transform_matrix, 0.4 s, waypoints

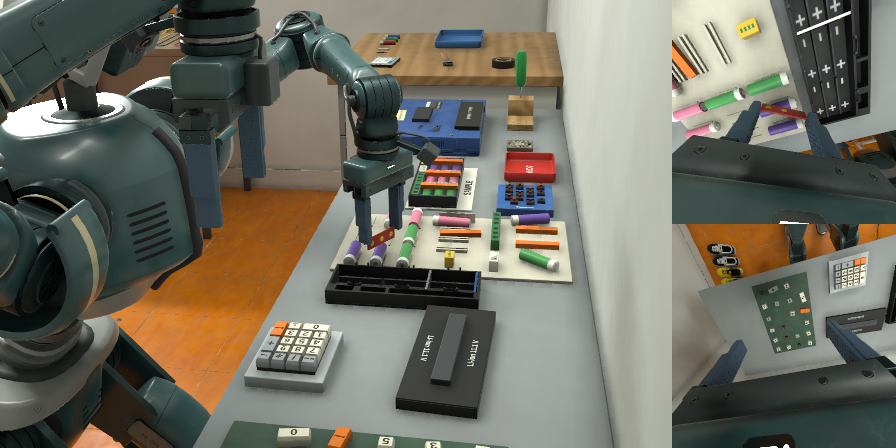R 319 -264 327, 0 0 -100, 0 100 0, 110. L 358 250 68, 1 1 -100, -52 -85 -1, 61. Base. Camera 564 -907 577, -21 89 -39, 98 22 -4
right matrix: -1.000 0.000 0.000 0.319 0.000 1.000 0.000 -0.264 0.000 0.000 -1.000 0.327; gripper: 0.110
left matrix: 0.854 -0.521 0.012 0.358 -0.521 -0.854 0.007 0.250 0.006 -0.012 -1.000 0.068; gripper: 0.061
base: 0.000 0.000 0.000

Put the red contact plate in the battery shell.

left matrix: 0.996 -0.091 0.006 0.312 -0.091 -0.996 0.003 0.188 0.005 -0.003 -1.000 0.067; gripper: 0.052
